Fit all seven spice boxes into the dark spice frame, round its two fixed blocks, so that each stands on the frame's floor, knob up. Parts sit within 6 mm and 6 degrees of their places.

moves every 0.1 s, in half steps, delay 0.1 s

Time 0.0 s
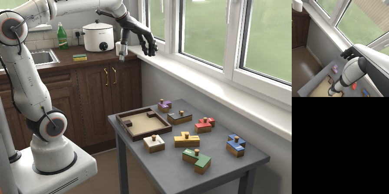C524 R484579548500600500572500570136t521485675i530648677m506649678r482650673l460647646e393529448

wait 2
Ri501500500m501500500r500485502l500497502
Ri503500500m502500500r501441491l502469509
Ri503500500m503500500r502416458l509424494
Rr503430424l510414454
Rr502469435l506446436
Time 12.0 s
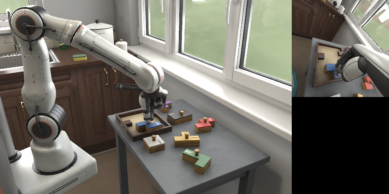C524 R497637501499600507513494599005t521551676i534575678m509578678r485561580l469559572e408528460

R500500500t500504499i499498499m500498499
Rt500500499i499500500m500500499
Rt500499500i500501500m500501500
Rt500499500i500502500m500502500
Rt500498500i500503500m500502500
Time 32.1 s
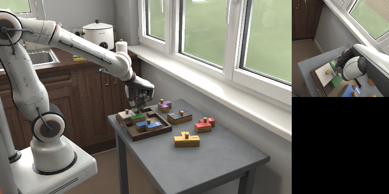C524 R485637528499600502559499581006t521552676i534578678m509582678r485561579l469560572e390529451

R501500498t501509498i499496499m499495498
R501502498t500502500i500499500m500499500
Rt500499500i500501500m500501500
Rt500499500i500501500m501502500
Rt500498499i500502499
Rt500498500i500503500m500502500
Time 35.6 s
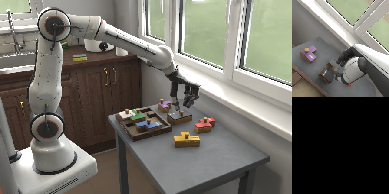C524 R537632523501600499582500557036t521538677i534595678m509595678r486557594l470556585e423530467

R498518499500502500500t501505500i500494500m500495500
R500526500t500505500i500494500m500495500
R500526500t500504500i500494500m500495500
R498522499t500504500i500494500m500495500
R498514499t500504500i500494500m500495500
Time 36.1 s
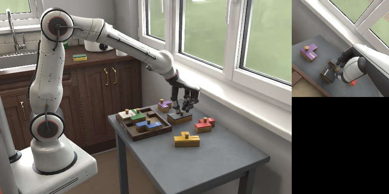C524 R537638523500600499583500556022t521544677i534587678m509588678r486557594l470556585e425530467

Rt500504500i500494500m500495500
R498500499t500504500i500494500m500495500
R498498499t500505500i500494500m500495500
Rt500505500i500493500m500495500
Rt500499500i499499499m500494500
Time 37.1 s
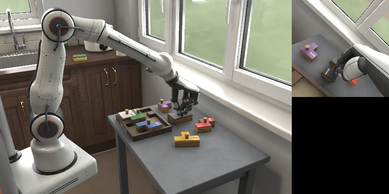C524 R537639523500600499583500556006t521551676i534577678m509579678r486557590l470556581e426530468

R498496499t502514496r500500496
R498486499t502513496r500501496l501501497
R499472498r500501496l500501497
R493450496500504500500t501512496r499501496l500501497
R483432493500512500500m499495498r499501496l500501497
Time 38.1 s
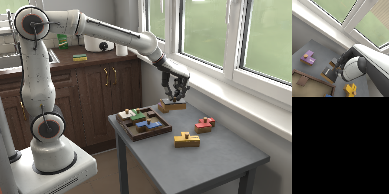C524 R525617517502600500597498525006t521551676i534577678m509579678r486560580l469559572e404527459

R439482474498548501500
R434494471498552501500
R428500469498556501500
R426498466498558501500
R426500466498560501500
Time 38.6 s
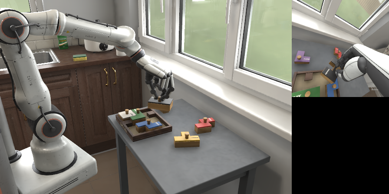C524 R507615509503600500597497474006t521551676i534577678m509579678r485561580l469559572e393529450

R426502468498558501500
R426502468497558503500
R426502468497558503500
R434512471496554505500
R441526475496548505500
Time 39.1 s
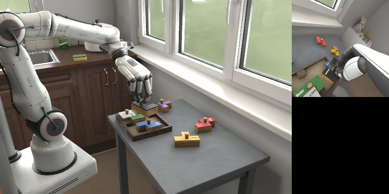C524 R487615500504600499569496428006t521551676i534577678m509579678r485561580l469559572e392529446

R457536482496536505500
R470542487497524503500
R484540491497512503500t501514496
R495530496499504504500
R498520499
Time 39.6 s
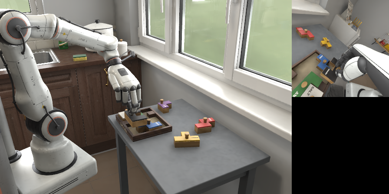C524 R480624497503600496554495416006t521551676i534577678m509579678r485561580l469559572e395529448

R500512500
R500504500
hold
hold
R501500498501500498500
R500502500501498496500
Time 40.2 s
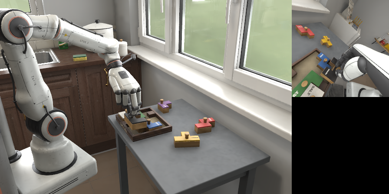C524 R480627497502600497553496416006t521551676i534577678m509579678r485561580l469559572e396528449

R502504501502498494500
R502506501502498494500
R500508500
R500510500
R500510500
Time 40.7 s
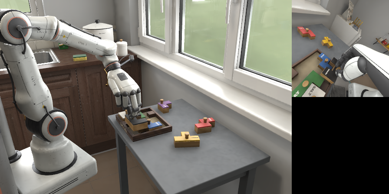C524 R481629498506600497555495416006t521551676i534577678m509579678r485561580l469559572e396528449

R502508501
R502508501
R502510501
R502510501
R502510501
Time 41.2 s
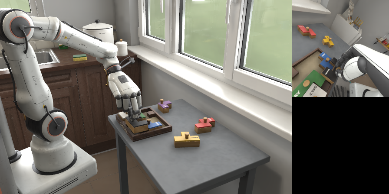C524 R481632498506600497555495416006t521551676i534577678m509579678r485561580l469559572e397528450

R500510500
R501510498
R501510498
R499508498500502500500
R498508499
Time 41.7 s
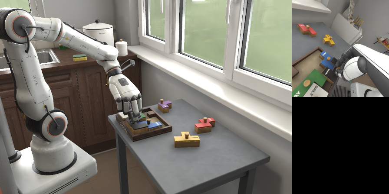C524 R481635498506600497554495416006t521551676i534577678m509579678r485561580l469559572e398528452

R500510500
R500510500
R501506498
R501504498
hold
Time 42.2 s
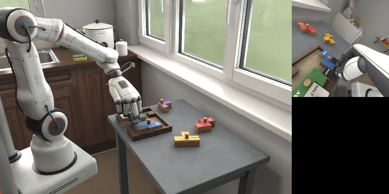C524 R481637498506600497554495416006t521551676i534577678m509579678r485561580l469559572e399528452

R500500500
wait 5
R501500498
hold
hold
R502500501t501512496i499493497m500494497
R502502501t500505499i499497499m500498499
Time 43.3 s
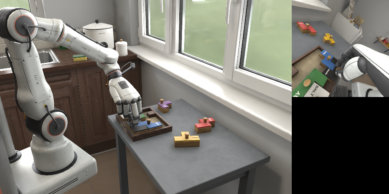C524 R481637498506600497554495416006t521551676i534577678m509579678r485561580l469559572e399528453

Rt500499500i500501500m500501500
Rt500499500m500501500
Rt500498500i500502500m500502500
Rt500498500i500502500m500502500
Rt500496500i500505500m500505500r500500501l500500501
Rt501496500i499509500m500505500r500500504l500499502
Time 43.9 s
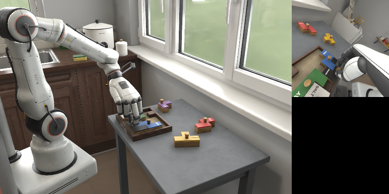C524 R481638498506600497554495416012t521548677i534580678m509582678r485561580l469559572e399528453

Rt501498500i500507500r500497508l501497507
R500496500t500498500i500505500m500503500r500498505l501498504
R500486500t500494500i500507500m500507500r500497508l501498507
R503476497t500493500i500508500m500508500r500498507l501499506
R512466493500502500500r500498505l501499506
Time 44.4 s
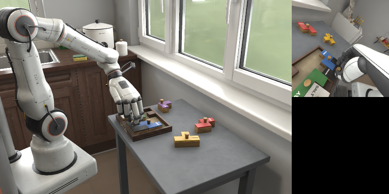C524 R481636498506600497554495416028t521541677i534591678m509591678r486558589l469556580e398528452

R533466487502504501500r500500503
R560480473501510502500
R584494462499514502500
R602498456499516502500
R612498451499518502500
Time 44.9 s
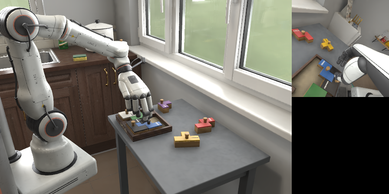C524 R496630491503600498547497412036t521538677i534595678m509595678r486557594l470555584e404527459

R615502448500520500500
R612504449500518500500
R607506452500516500500
R596506457500516500500
R576506466501514498500
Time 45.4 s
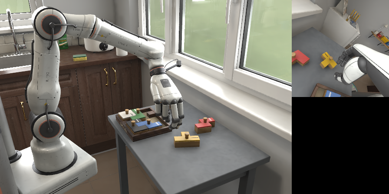C524 R526631478499600499531500405036t521538677i534595678m509595678r486557594l470556584e426531469

R555504476499508498500
R529504485499504498500
R512502495
R502500499
R500500500
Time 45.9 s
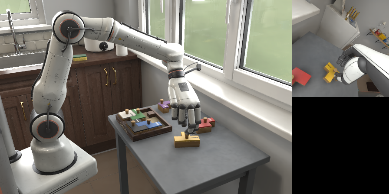C524 R537632473499600499526500403036t521538677i534595678m509595678r486557594l470556584e433533471

hold
hold
hold
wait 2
R498498501
hold
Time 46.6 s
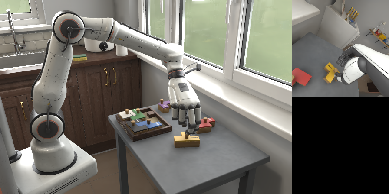C524 R537632473499600499526499403036t521538677i534595678m509595678r486557594l470556584e433533471

R498498499
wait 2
R498508499t500502500i500497500m500498500
R498518499498502499500t500505500i500494500m500495500
R498524499t500505500i500494500
R500524500t500505500i500494500m500495500
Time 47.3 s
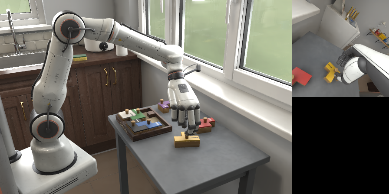C524 R536635473499600498525498403029t521541677i534591678m509592678r486557594l470556584e434533471

R499520498t500504500i500494500m500495500
R499514498t500504500i500494500m500495500
Rt500504500i500493499m500495500
Rt500504500i500493499m500495500
Rt500504500i500494500m500495500
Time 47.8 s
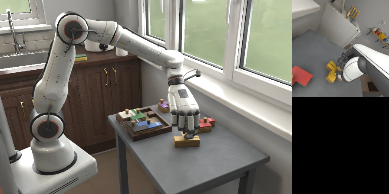C524 R537639473499600498525498403014t522547677i534581678m509584678r486557594l470556584e435534472

Rt500504500i500496500m500495500
Rt499500500i499500500m500495500
Rt500504499i499498499m500498499
Rt501513496i499494498m500496497r500500497l501500497
Rt502517495i499492498m499495497r500500496l501501496
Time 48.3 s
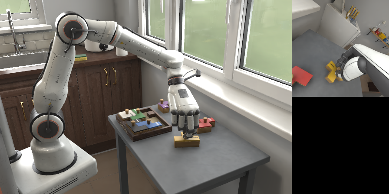C524 R537639473500600498525498403009t521548677i533578678m509579679r486557594l470556584e435534472

Rm499494497r500500496
Rm499493497r500500496l501501496
R498496499m500492497r500500496
R498488499t501513496r500501496l501501497
R498474501m500493497r500501496l500501497
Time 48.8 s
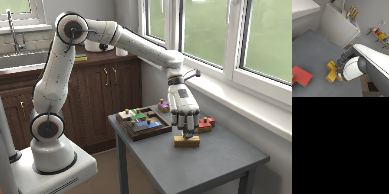C524 R536639473499600498525498403005t522551676i534576678m509580678r486557587l470557578e435534472

R496454505500494500500
R493438509500486500500r500501496l500501497
R487442517500472500500
R480456527500458500500t501515495i498493497m500492496r500501497l500501497
R473476536500448500500r499502498
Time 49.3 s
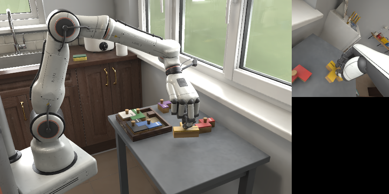C524 R535627476500600498536498407005t521551676i534576678m509580678r486558582l470558574e428531469

R472490540500442500500
R471498542500440500500
R471498542501440498500t501514496r500502499
R472498540502440499500
R472498540502440499500
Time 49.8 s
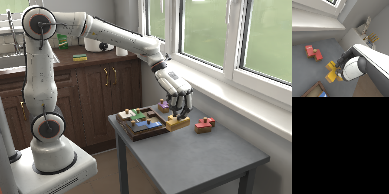C524 R528624486501600496579497439005t522551676i534576678m509580678r486560580l469559572e410528462

R473498542502440499500
R473498542502440499500
R472500540504438499500
R472500538504440499500
R477500535504446499500
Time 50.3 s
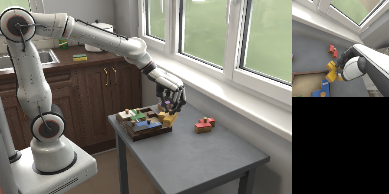C524 R521625498502600497600498493005t521551676i534576678m509580678r486561580l469559572e397528456

R480500532504452499500
R482502528504456499500
R482504528502458501500
R483504529502460501500
R484504527504462501500
